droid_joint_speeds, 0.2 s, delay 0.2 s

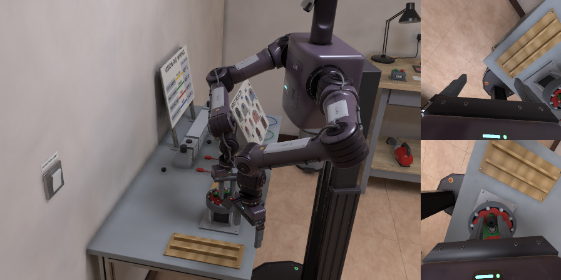R joints 66 4 -97 87 -77 -24 -109, 352 72 140, 0 5 -100, 99 17 0, 29. L joints 90 76 -122 121 -62 -15 -29, 328 322 170, -1 -1 -100, 36 -93 0, 109. Torso joints 878. Base. Camera 608 1370 1069, -13 -87 -47, -99 13 3

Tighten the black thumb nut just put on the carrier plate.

[0.00, -0.02, 0.00, -0.02, -0.02, 0.00, 0.00, 0.73, 0.00, 0.00, 0.00, 0.00, 0.00, 0.00, -0.01, 0.01, 0.000, 0.000, 0.000, 0.00]
